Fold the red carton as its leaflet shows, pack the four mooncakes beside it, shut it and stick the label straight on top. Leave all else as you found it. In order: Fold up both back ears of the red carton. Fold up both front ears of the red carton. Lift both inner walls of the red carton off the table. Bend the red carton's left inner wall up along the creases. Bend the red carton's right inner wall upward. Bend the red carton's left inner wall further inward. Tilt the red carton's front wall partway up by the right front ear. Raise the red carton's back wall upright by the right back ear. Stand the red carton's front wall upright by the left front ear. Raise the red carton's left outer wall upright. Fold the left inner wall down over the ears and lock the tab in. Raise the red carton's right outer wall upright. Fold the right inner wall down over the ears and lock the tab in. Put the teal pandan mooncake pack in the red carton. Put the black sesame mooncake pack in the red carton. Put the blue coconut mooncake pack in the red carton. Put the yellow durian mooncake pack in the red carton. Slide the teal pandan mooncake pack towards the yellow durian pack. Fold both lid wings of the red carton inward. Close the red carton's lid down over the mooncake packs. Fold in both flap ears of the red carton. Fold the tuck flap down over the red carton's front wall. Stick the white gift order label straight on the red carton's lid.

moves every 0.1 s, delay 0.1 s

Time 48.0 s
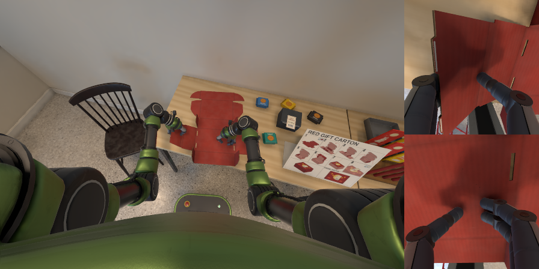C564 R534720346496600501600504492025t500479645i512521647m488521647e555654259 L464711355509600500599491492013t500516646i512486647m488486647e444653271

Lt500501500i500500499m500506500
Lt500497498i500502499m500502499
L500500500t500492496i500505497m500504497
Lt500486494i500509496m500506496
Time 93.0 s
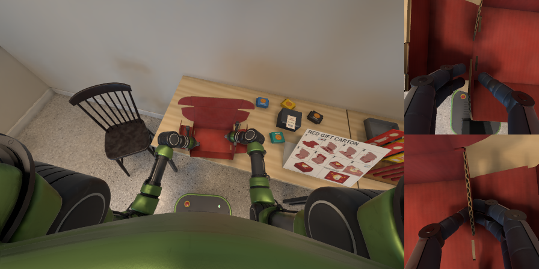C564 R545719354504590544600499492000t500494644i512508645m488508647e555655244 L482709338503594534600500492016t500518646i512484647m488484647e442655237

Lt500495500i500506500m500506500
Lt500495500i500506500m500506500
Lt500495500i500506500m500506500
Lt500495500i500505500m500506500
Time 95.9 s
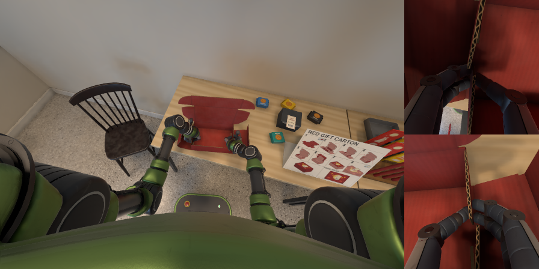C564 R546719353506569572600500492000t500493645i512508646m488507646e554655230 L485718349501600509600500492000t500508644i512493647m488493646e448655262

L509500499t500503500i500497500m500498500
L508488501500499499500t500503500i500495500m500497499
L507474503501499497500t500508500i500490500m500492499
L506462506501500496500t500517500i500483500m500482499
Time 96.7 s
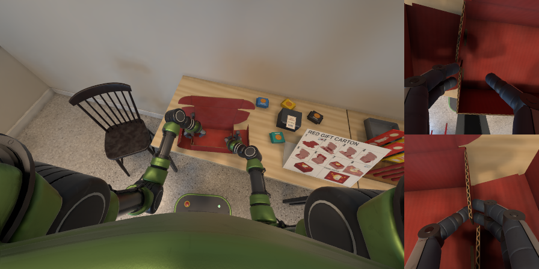C564 R546719353506569572600500492000t500493645i512508646m488507646e554655229 L490704350506599510600495492048t500534645i512470647m488467646e448654263

L485459508500500493500t500522499i500475499m500478500
L475468507499500494500t500514499i500484499
L465478506499500495500
L455488505499500496500t500502500
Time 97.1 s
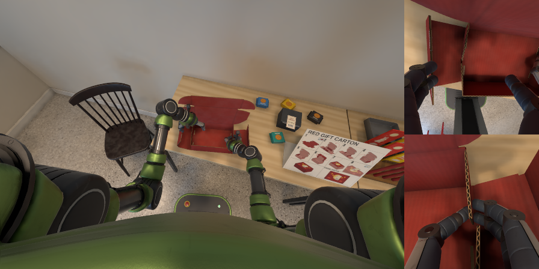C564 R546719353506569572600500492000t500493645i512508646m488507646e554655229 L485690353514599510599487492105t500562645i512440647m488440647e447654266

L452495505500500497500i500499500
L464499503m500499500
hold
hold
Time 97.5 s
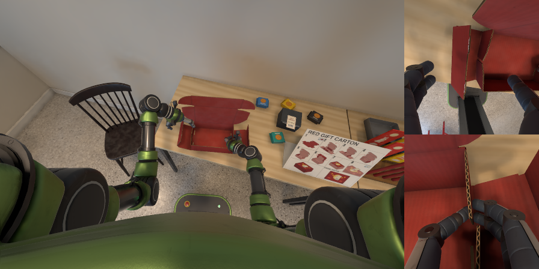C564 R546719353506569572600500492000t500493645i512508646m488507646e554655229 L470687355518598509598482492109t500564645i512437647m488438647e445654267

L500500499
hold
L501503500
L502519501499500500500
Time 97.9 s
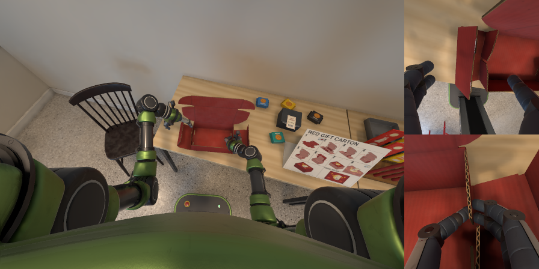C564 R546719353506569572600500492000t500493645i512508646m488507646e554655229 L469687355518598509598483492110t500564645i512437647m488437647e444654267

L504537502498501500500
L505549502497501500500
L506552502496501500500
L506550501495501498500
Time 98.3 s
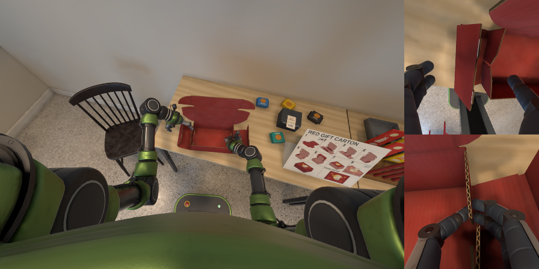C564 R546719353506569572600500492000t500493645i512508646m488507646e554655229 L470697356518598507598482492110t500564645i512437647m488437647e445654268

L507546500495501497500
L510536499496501495500
L513524499497501494500
L516508499500500491500
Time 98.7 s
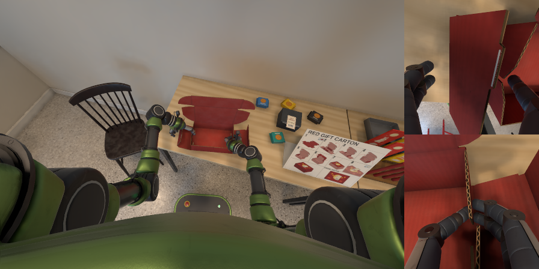C564 R546719353506569572600500492000t500493645i512508646m488507646e554655229 L472713356521598501597479492110t500564645i512437647m488437647e445653271

L516495499502499490500
L514483499504498489500
L511477499505498489500
L510475499505498488500
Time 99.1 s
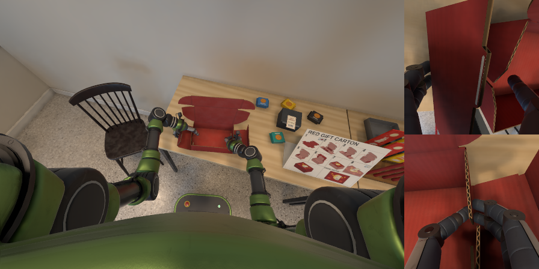C564 R546719353506569572600500492000t500493645i512508646m488507646e554655229 L478713356532595502595468492110t500564645i512437647m488437647e445653271

L511476500505498487500
L514477500505497485500
L516479501505496484500
L517480501505496482500
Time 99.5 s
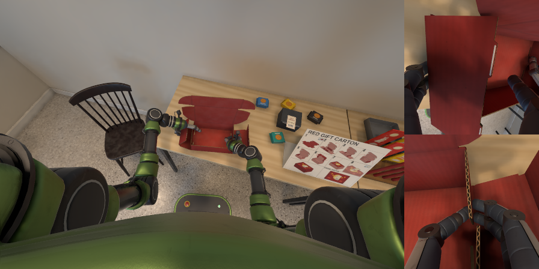C564 R546719353506569572600500492000t500493645i512508646m488507646e554655229 L482705356546589508589455492110t500564645i512437647m488437647e444654267

L518482501505495480500
L518485501505495478500i500501500
L517488501504495479500
L512492501503497485500m500502500
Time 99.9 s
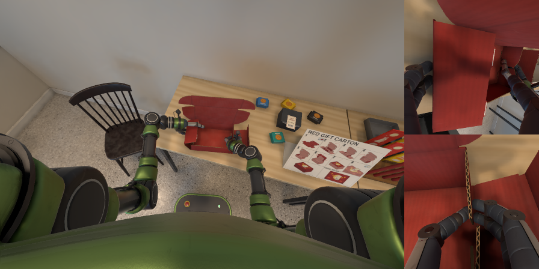C564 R546719353506569572600500492000t500493645i512508646m488507646e554655229 L488698356564576516577437494111t500564645i512436646m488435646e444654263

Lm500503501
Lm500504501
L502500500500500499500m500505501
Lm500506501
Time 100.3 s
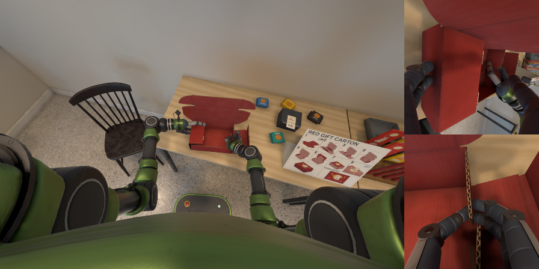C564 R546719353506569572600500492000t500493645i512508646m488507646e554655229 L491696357572566520568427494111t500564645i512437646m488434646e444655263

Lm500506502
Lm500506502
Lt500488502
Lt500486502
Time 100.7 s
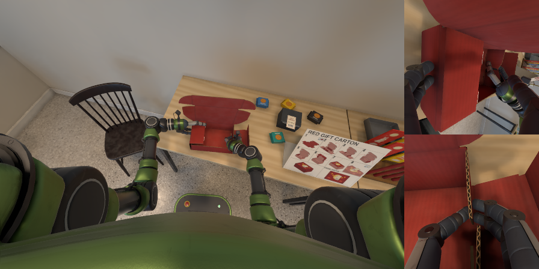C564 R546719353506569572600500492000t500493645i512508646m488507646e554655229 L491696357573566520568427494110t500564645i512437646m488436646e444655263

Lt500486502
Lt500486501
Lt500486500
Lt500487500
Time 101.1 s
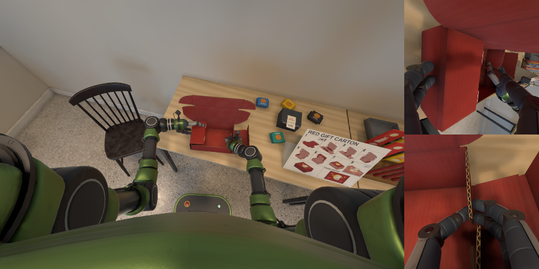C564 R546719353506569572600500492000t500493645i512508646m488507646e554655229 L491696357573566520568427494094t500549648i512437646m488437647e444655263

Lt500489500
Lt500490500
Lt500491500
Lt500491500
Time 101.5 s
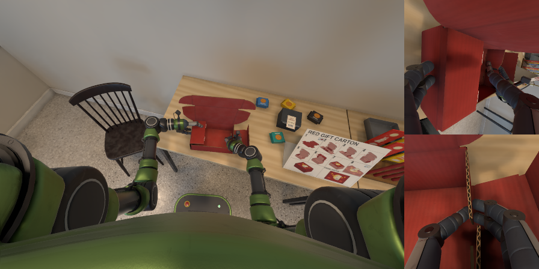C564 R546719353506569572600500492000t500493645i512508646m488507646e554655229 L491696357573566520568427494080t500534648i512437646m488437647e444655263

Lt500491500
Lt500491500
Lt500491499
Lt500491499
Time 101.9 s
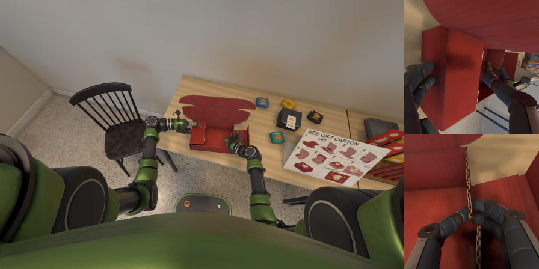C564 R546719353506569572600500492000t500493645i512508646m488507646e554655229 L491696357573566520568427494069t500524648i512437646m488437647e444655263

L503501500501500504500t500491498
L506504499501500512500t500491498
L508507499502500519500
L509509499502500523500
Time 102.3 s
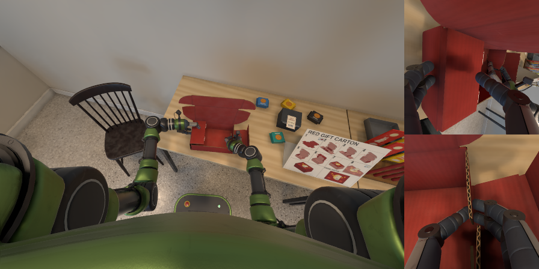C564 R546719353506569572600500492000t500493645i512508646m488507646e554655229 L492696357569569520571430494059t500513646i512437646m488437647e445655262

L510510499502500524500t500498500
L510510499502500525500
L510511500502500524500
L508513501502500524500
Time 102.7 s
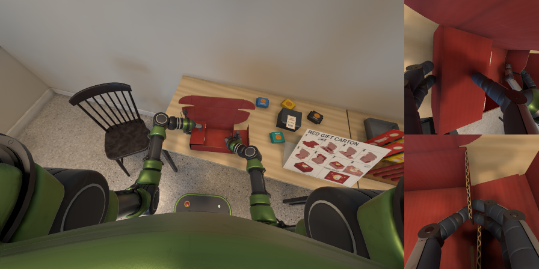C564 R546719353506569572600500492000t500493645i512508646m488507646e554655229 L494700357547585522588453493054t500509645i512437646m488439647e446655260

L505516504502500523500
L502519506502500521500
L497520508502500515500
L493520508
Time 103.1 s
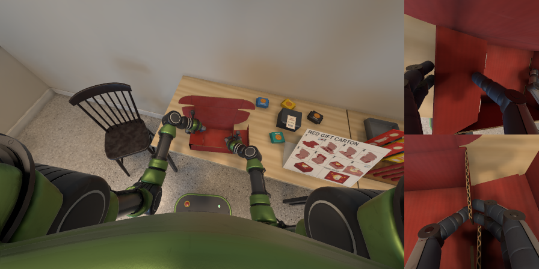C564 R546719353506569572600500492000t500493645i512508646m488507646e554655229 L495706358522595524597479492053t500509645i512437646m488440647e448655262

R498510496505499500500 L489517508500500501500
L486515508500500496500t500499500
L484514508499500493500t500495499
L484511507499499491500t500490497
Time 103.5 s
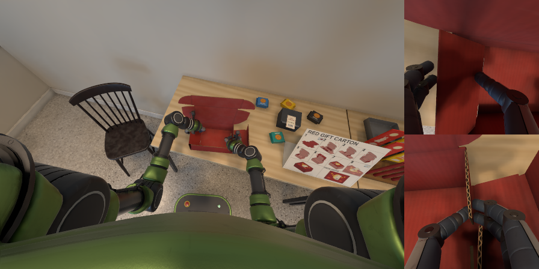C564 R545719353506569572600500492000t500493645i512508646m488507646e554655230 L492711360518595524598484491057t500513647i512437646m488441648e448654265

L485507506499499490500t500489496
L486505504499500490500t500488495
L489502504500500491500t500490495
L493501502t500493496
